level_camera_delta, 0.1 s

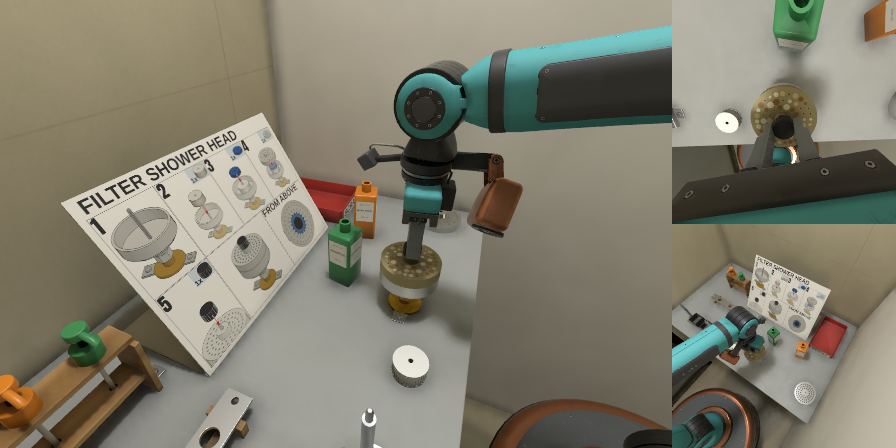R 122 324 424, 0 100 0, 22 0 98, 27. Camera 458, -1 56 83, 100 1 0

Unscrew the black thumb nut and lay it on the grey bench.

R500499500500441500474
